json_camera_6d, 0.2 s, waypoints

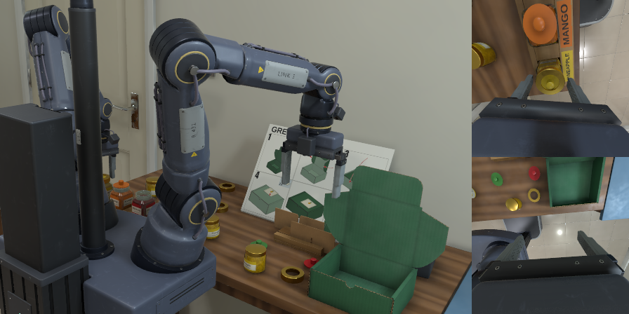R 159 60 1103, -4 95 31, 81 21 -55, 110. L -431 63 1641, -4 95 30, -76 17 -63, 70. Base. Camera 686, 4 -95 -31
{"right": {"position": [0.159, 0.060, 1.103], "rotation": [0.584, -0.231, 0.779, 0.811, 0.212, -0.545], "gripper": 0.110}, "left": {"position": [-0.431, 0.063, 1.641], "rotation": [0.646, 0.257, -0.718, -0.762, 0.167, -0.626], "gripper": 0.070}, "base": [0.000, 0.000, 0.000]}

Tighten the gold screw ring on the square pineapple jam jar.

{"right": {"position": [0.159, 0.060, 1.103], "rotation": [0.584, -0.231, 0.778, 0.811, 0.212, -0.545], "gripper": 0.110}, "left": {"position": [-0.431, 0.062, 1.641], "rotation": [0.646, 0.258, -0.718, -0.762, 0.165, -0.626], "gripper": 0.070}, "base": [0.000, 0.000, 0.000]}
